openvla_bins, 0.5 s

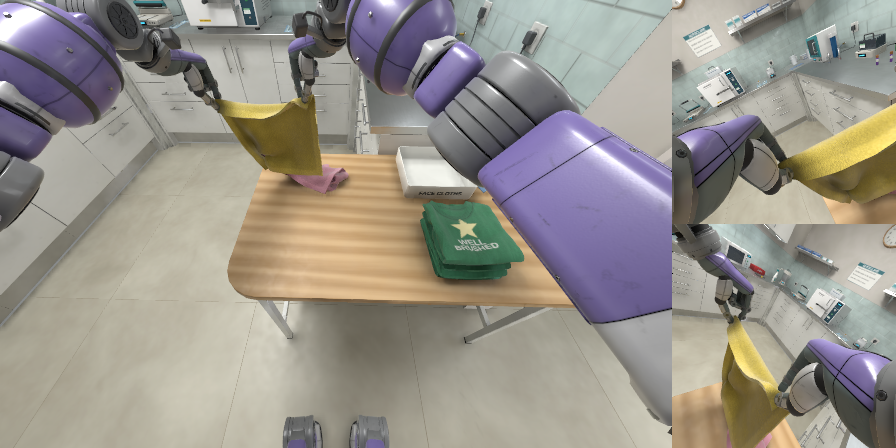R -77 -297 517, -14 55 82, -56 -73 40, 0, tips 15 39 123, 16 56 125, 7 45 63, -10 43 55. L -293 -294 547, 18 50 85, -3 86 -51, 0, tips 16 -40 122, 16 -57 124, 7 -45 63, -10 -43 56. Base. Head 0 52. Camera 1311, 0 -62 -78

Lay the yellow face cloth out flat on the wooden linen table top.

142 155 130 130 129 125 0 128 128 128 128 128 128 128 128 128 128 128 128 141 156 129 128 129 129 0 128 128 128 128 128 128 128 128 128 128 128 128 128 128 128 128 128
